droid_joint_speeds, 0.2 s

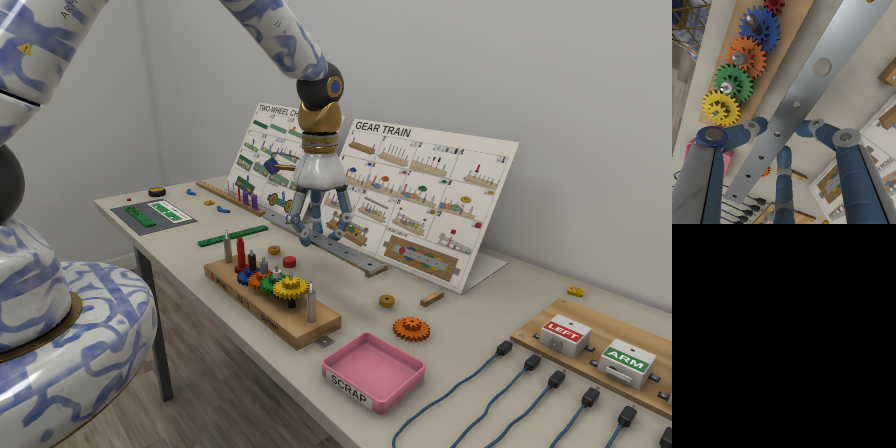R joints 5 30 4 104 -3 46 0, 515 -17 118, -1 0 -100, 100 -1 -1, 34, tips 0 -29 147, 19 12 146, -19 12 146. Torso joints 536. Base. Camera 65 -557 415, 62 69 -37, 74 -67 1

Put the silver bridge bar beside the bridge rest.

[0.17, 0.53, -0.03, -0.95, 0.00, 0.43, -0.23, 0.87, 0.000, 0.000, 0.000, 0.000, 0.000, 0.000, -0.006, 0.001, 0.001, 0.000, 0.000, 0.000, 0.00]
